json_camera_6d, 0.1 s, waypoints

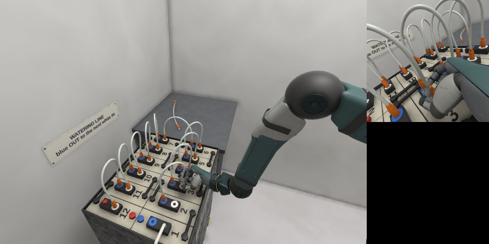R -18 241 685, -88 47 9, -19 -53 83, 0, tips 18 37 104, 19 53 107, 6 45 63. Base. Camera 1479, -1 -84 -54
{"arm": {"position": [-0.018, 0.241, 0.685], "rotation": [-0.437, -0.709, -0.554, -0.193, -0.528, 0.827], "gripper": 0.000, "thumb": [0.018, 0.037, 0.104], "index": [0.019, 0.053, 0.107], "middle": [0.006, 0.045, 0.063]}, "base": [0.000, 0.000, 0.000]}

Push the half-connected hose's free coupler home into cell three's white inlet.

{"arm": {"position": [-0.019, 0.242, 0.686], "rotation": [-0.437, -0.708, -0.554, -0.191, -0.529, 0.827], "gripper": 0.000, "thumb": [0.018, 0.033, 0.105], "index": [0.018, 0.062, 0.106], "middle": [0.006, 0.043, 0.070]}, "base": [0.000, 0.000, 0.000]}
